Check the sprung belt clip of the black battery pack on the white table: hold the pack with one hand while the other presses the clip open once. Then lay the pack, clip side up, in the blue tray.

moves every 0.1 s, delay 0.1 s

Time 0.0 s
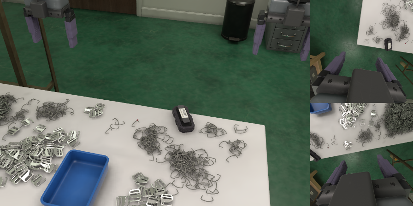C540 R433597434500600500403500524094e473536515 L571587405500600500403500524094e599540490

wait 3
Le495499500
hold
Le494498498
hold
Le494497495
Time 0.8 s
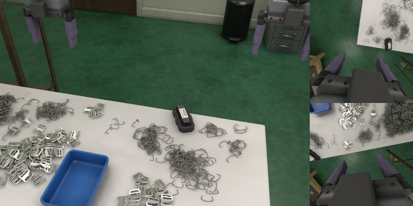C540 R433597434500600500403500524094e473536515 L571587405500600500403500523094e597539490

hold
Le494496493
Le493495491
R500500500500500500473 L500500500500500500460e494495491
R509500499499499500500 L494500500500503502460e494495493
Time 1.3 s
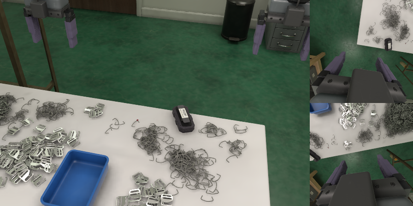C540 R433597434500600500403500524094e473537515 L571587405500600500403500523094e594537486

R521499497497497500500 L487500499500508504460
R534499496495495500500 L481500499500512505500
R543499495494494500500 L476500499499515507500
R547498495493493500500 L472501499499516508460
R548498494493493500500 L472500498499517508460
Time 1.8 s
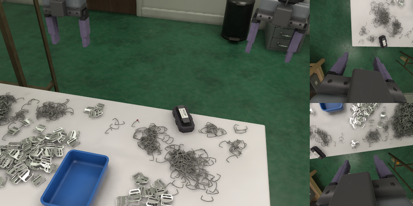C540 R450596432500600492401501516067e482541522 L561587404491600500410491542063e589534483

R548498493493493500500 L472500498499517508460
R547498493493493500500 L472500499499517508460
R548498495493493500500 L472500499499517508460
R548498494493494500500 L472500499499516508460
R548498494493494500500 L473499499499516508469
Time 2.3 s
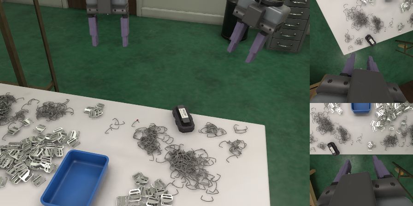C540 R476595428501598479400502502067e491544530 L546587404476597504430480569024e586530477

R547497494493493499500 L473499499499517509500
R547497494493493499500 L473500500499517509500
R548497494493493500500 L473500500499517508500
R548498494493493500500 L473500500499516508500
R547498494493493500500 L473499499499516508500
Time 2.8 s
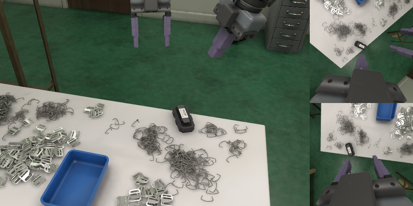C540 R503593425505594466401501489067e494545534 L530587404464592512460473587000e585522468

R541498495494494500500 L477499499499514507500
R532498496495495500500 L482499500499511505500
R519499498 L489500501499507503500
hold
R501499500
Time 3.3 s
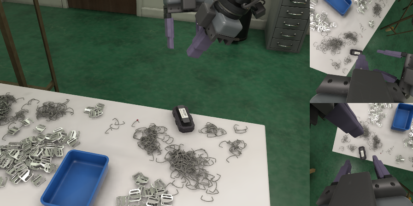C540 R520593423508591459402500481067e495544533 L521587404458589519482471594000e583515462

hold
R500500500
R500502500 L500502500
R500507500e501507502 L500507500e500505498
R500513500e501514502 L500512500e500512498
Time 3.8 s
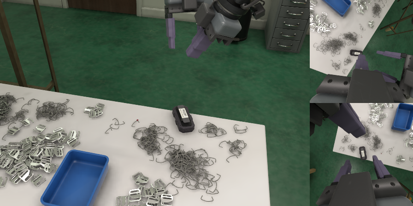C540 R520593423508591459402500481067e495545533 L521588404458589519481471594000e583516462

R500518500e500519501 L500518500e500518499
R500522500e500520501 L500522499e500520500
R499525500499500500500e500521501 L500525500e500520499
R500524500e500521501 L500524500e500520499
R500521500e500521500 L500522500e500521500
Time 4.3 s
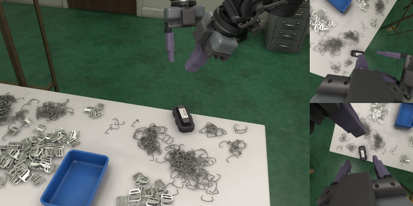C540 R520605423508591458402500481067e495557534 L521599404458589519481471594000e584527461

R500520500e500521500 L500520500e500521500
R500520500e500520500 L500520500e500521500
R500521501e500520500 L500521500e500520500
R500519500e500520500 L500519500e499520500
R500519500e500520499 L500519500e500520500
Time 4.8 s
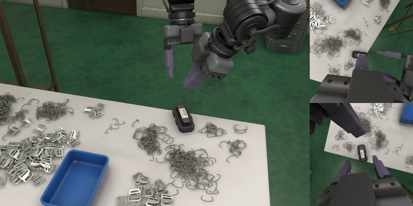C540 R520617423508590458402500481067e495568534 L521611404458589519481471594000e584538461

R500519500e500520499 L500520500e500520500
R500520500e500520500 L500520500e500520500
R500520500e500520500 L500520500e500520500
R500520500e500520500 L500519500e500520500
R500519500e500520500 L500519500e500520500
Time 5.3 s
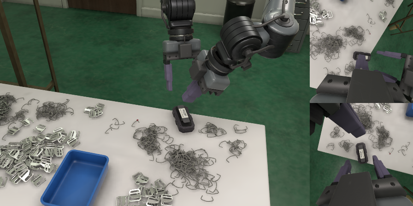C540 R520628423508590458402500481067e495579534 L521622404458589519481471594000e584549461

R500520500e500520500 L500520500e500520500
R500518500e500520500 L500518500e499520500
R500513500e500519499 L500513500e499520501
R500506500e500512499 L500507500e499512501
Re500504499 Le500503500
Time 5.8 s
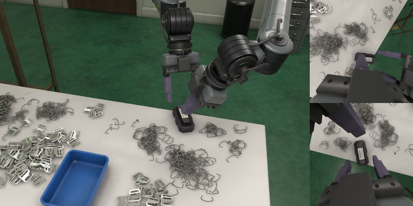C540 R520637423508591458402500481067e495589534 L521631404458589519481471594000e583559462

hold
hold
hold
R500501500
R500505498 L500502501
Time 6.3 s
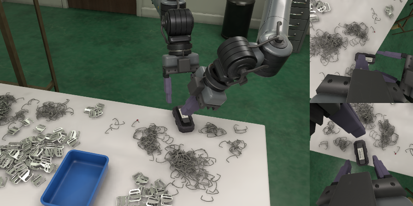C540 R520636423508591458402500481067e495589534 L521631404458589519481471594000e583559462

R501512494 L499505504
R501518493 L499510507501500500500
R501521495 L498514507
R500519498 L499515505
R500513500 L499513503
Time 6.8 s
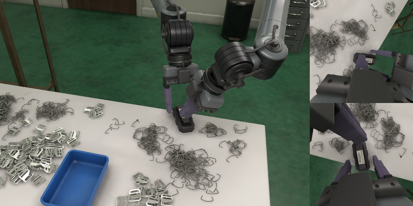C540 R520646420508591458402500481067e496588531 L520636406458589520481471594000e584561463

R500507500500500500460 L500510502
R500504500500500500460 L500507500
R500502499500500500460 L500505499
hold
R500500500500500500460 L500500500
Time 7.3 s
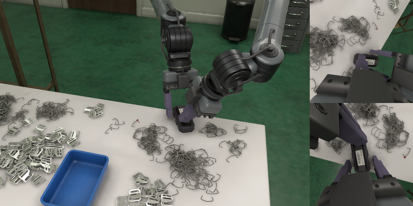C540 R520648420508591458402500481051e496588531 L520640407458589520481470594000e584560462

R500500500500500500460
R500500500500500500490
R500500500500500500490
R500500500500500500490
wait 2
L500505500500500501500
L500509500
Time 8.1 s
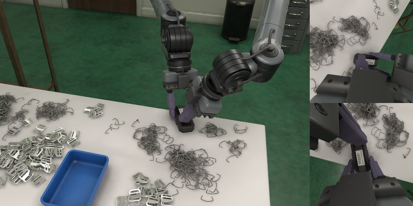C540 R520648420508591458402500481047e496588531 L520641407458588520482470594000e584560462

L500510500
L500509500
L500510501
L500510502
hold
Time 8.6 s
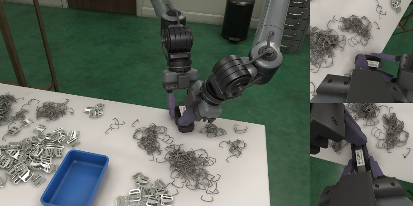C540 R520648420508591458402500481047e496588531 L520643406457588520482470594000e583558461

L501510503
hold
hold
L500505503
L500500504
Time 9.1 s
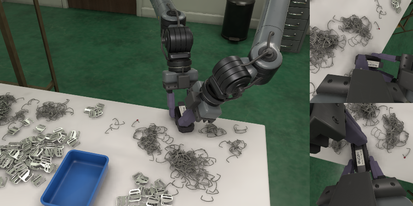C540 R520648420508591458402500481047e496588531 L520643406457588520482470594000e584558461

L500496504
R501499501 L501494503
R501492500 L502486497
R499482499 L505478489
R496469496500503500500 L514474484
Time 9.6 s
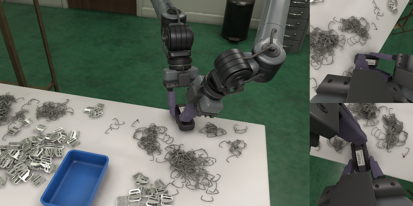C540 R520644420508591458402500481047e496588531 L521636405457588519482470594000e584559461

R492460493500507500500 L523474483
R483463485500509500500 L530476483
R474472476500510500500 L533478483
R467483469500511500500 L534480483e514491489
R465492467500511500500 L533481484e514489488
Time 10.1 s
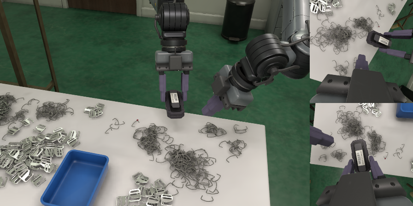C540 R509627410501591458400500498047e493585522 L537623395457588519481471594000e591555455

R463498467500511500500 L527484488
R463500467500511500500 L521488490
R464504467499511500500 L511494495
R465507469499510501500 L503498499
R471508476500508501500
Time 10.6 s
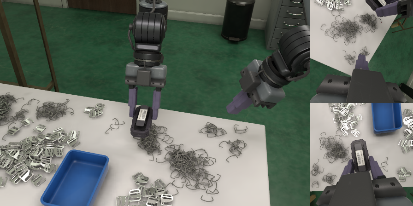C540 R489629392492591459402500518047e491577505 L546618391457588519482471594000e596550451

R479507482500505500500
R490505490
hold
R500500501
hold
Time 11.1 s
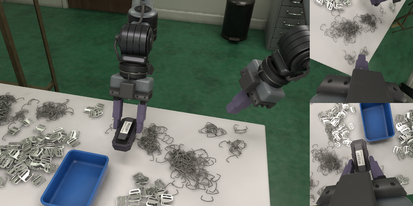C540 R484631387491591459403500523047e490573500 L546618391458588520482470594000e596550451

B501499500
B507495500
B519488500
B532480500
B541473500
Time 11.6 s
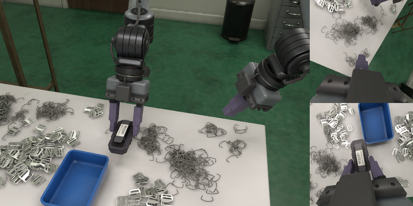C540 R478631382491591459403500523047e483573494 L540618386458588520481470594000e589550445

B546470500
B545471501
B539475501
B529481500
B517490500
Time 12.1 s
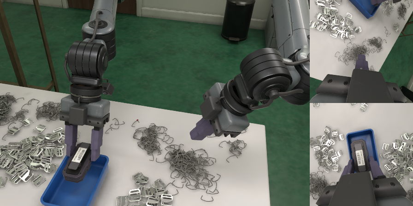C540 R457630362490591459403500522047e464573475 L520618366457588519482471594000e570550427

hold
hold
hold
hold
hold
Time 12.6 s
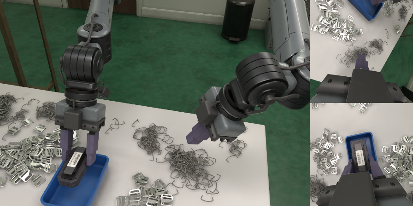C540 R457631362491591459403500522047e463573474 L520618366458588519481470594000e569550426

hold
hold
hold
hold
R501511502
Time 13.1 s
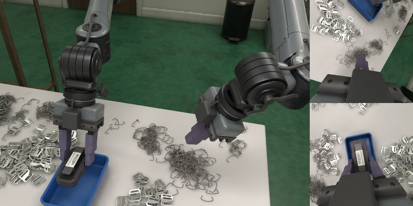C540 R457631362491591459403500522047e463573474 L520618366457588519481470594000e569550426

R503523504
R502530504
R501531502
R500523500
R500513499500500500510
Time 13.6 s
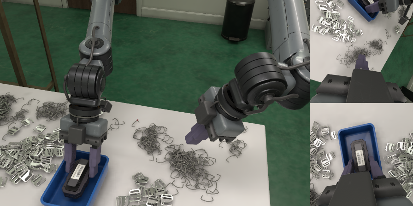C540 R458645363491591459403500522047e464572473 L520618366458588519481470594000e569550426

R500506500500500500509
R500503500
hold
hold
hold
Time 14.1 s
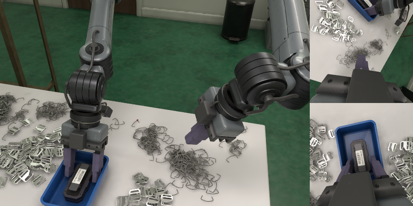C540 R458647363491591459403500522056e464571472 L520618366457588519481470594000e569550426

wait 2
R500490501 L500500500500500500540
R500478501500500500538 L500500500500500500540
R500467503 L500500500500500500540
R500459507 L500500500500500500540
R500460518 L500500500500500500540
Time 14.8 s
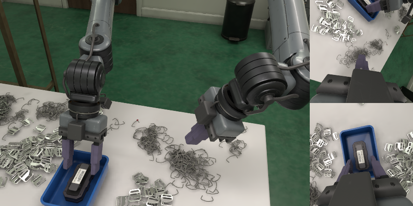C540 R458636364491591459403500522056e463575477 L520618366457588519481470594000e569550426

R501467529 L500500500500500500540
R501476530 L500500501500500500540
R501484523 L500500501500500500540
R501491511 L500500499500500500540
R500497503 L500500499500500500530
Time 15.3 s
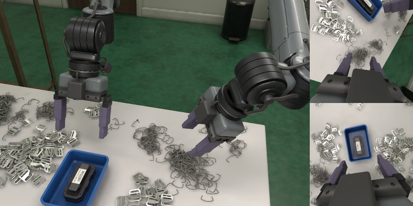C540 R458621376491591459403500522094e460582489 L520618366457588520482470594071e569550426

R500500500
hold
hold
hold
hold
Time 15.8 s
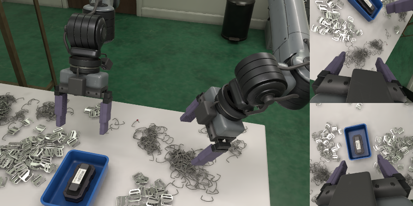C540 R458621377491591459403500522094e460582489 L520618366457588520482470594094e569550426

hold
hold
hold
hold
hold
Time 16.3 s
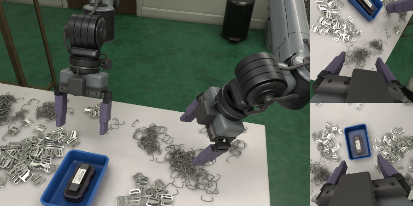C540 R458621377491591459403500522094e460582489 L520618366457588520482470594094e569550426

hold
hold
hold
hold
hold
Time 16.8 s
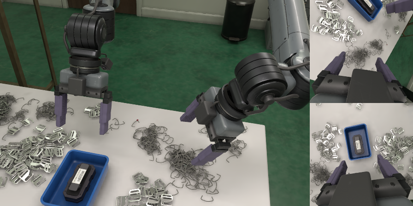C540 R458621377491591459403500522094e460582489 L520618366457588520482470594094e569550426

done
